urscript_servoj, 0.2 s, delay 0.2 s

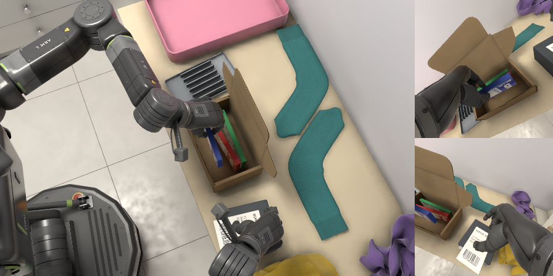R joints 84 43 -53 93 75 -74 42, 603 -151 158, -9 40 -91, 99 17 -2, 40, tips 15 9 125, 15 85 125, 6 43 75, -10 40 66, -21 39 60. L joints 99 29 -76 106 54 -96 76, 559 79 140, 4 0 -100, -99 -11 -4, 1, tips 15 -36 124, 16 -58 126, 6 -45 63, -10 -43 56, -22 -42 51. Torso joints 173. Base. Camera 456 -319 1206, 8 34 -94, 97 -24 0
servoj([1.4669, 0.7440, -0.9205, 1.6249, 1.3016, -1.2985, 0.7381]) # right
rq_move(148) # right
set_thumb([0.015, 0.009, 0.125]) # right
set_index([0.015, 0.085, 0.125]) # right
set_middle([0.006, 0.043, 0.075]) # right
set_ring([-0.010, 0.040, 0.066]) # right
set_little([-0.021, 0.039, 0.060]) # right
servoj([1.7326, 0.5058, -1.3293, 1.8432, 0.9348, -1.6713, 1.3339]) # left
rq_move(252) # left
set_thumb([0.015, -0.036, 0.124]) # left
set_index([0.016, -0.058, 0.126]) # left
set_middle([0.006, -0.045, 0.063]) # left
set_ring([-0.010, -0.043, 0.056]) # left
set_little([-0.022, -0.042, 0.051]) # left
set_torso([0.173])
set_base([0.000, 0.000, 0.0000])

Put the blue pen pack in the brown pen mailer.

rq_move(149) # right
set_index([0.016, 0.085, 0.125]) # right
set_middle([0.007, 0.043, 0.074]) # right
servoj([1.7359, 0.4723, -1.3340, 1.8264, 0.9280, -1.7063, 1.3765]) # left
rq_move(255) # left
set_thumb([0.016, -0.051, 0.119]) # left
set_index([0.018, -0.042, 0.120]) # left
set_base([0.000, 0.000, -0.0001])
